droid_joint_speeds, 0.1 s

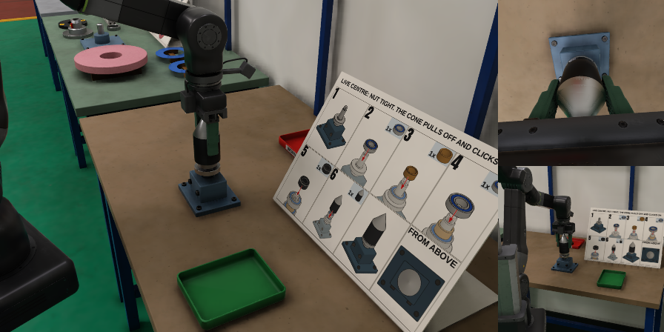R joints 22 23 88 0 69 0, 445 -229 134, 0 0 -100, -39 -92 0, 53. Torso joints 391. Base. Camera -135 -875 595, 63 58 -51, 68 -74 0

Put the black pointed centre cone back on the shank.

[0.00, 0.03, 0.03, 0.00, -0.06, 0.00, 0.60, 0.000, 0.000, 0.000, 0.00]
